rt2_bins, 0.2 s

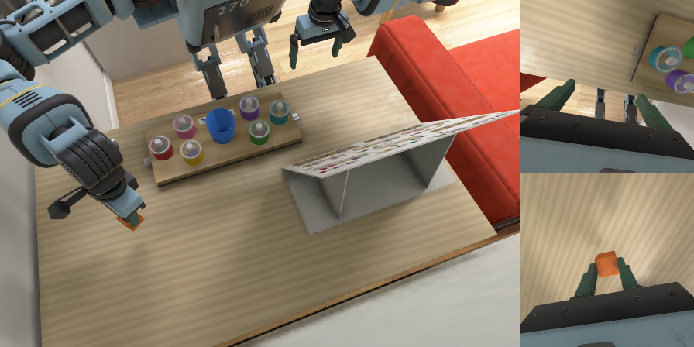R 482 -498 110, 8 -16 -98, -90 -44 0, 36. L 319 79 141, -1 0 -100, -16 -99 0, 110. Base. Camera 784 -329 732, -37 19 -91, 48 88 -1

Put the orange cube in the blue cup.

0 111 163 135 129 127 125 255 128 128 128 128 128 128 1 128 128 128
